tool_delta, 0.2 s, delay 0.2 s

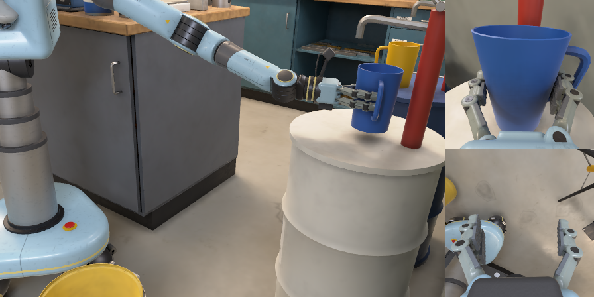R -948 429 667, 0 100 0, -98 0 -18, 104. L 390 295 975, 97 1 -25, -25 0 -97, 92. Camera 1106, 1 42 91, 100 -3 0

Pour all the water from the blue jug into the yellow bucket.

R500500500 L502502499499501500490
